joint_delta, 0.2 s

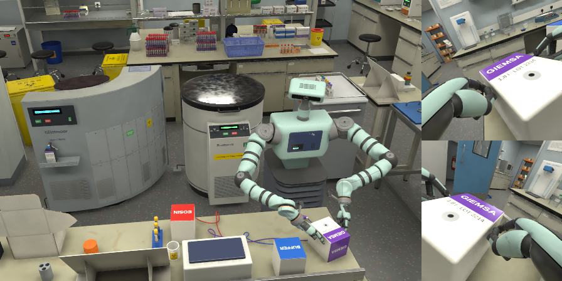R joints 56 43 -47 78 95 -53 28, 587 -100 90, -13 44 -89, 90 43 8, 0, tips 27 66 80, 16 91 102, 4 34 53. L joints 74 44 -83 105 44 -69 138, 538 36 88, 18 -43 -88, -97 -22 -9, 0, tips 28 -66 79, 16 -91 102, 5 -34 54. Torso joints 286. Base. Camera 1904 -751 1427, -86 11 -50, 13 99 -1

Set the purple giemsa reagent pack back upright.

R512500502508526481490500t500500500i525503497m500500500 L518502503500520521468500t501500501i523497497m500501500 B500500500
